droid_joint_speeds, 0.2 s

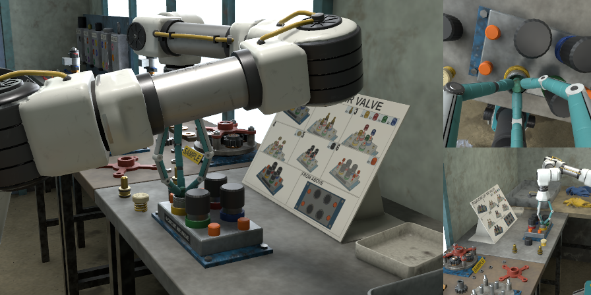R joints 113 22 -84 130 105 -91 -143, 424 50 87, 0 0 -100, -31 -95 0, 10, tips 0 -11 199, 10 6 199, -10 5 199. Torso joints 200. Camera -18 -870 433, 48 84 -25, 87 -50 0

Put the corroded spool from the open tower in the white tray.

[0.09, -0.02, 0.12, -0.06, 0.16, -0.08, -0.01, 1.00, 0.000, 0.010, -0.008, -0.011, -0.006, -0.010, 0.015, -0.006, -0.009, 0.001]
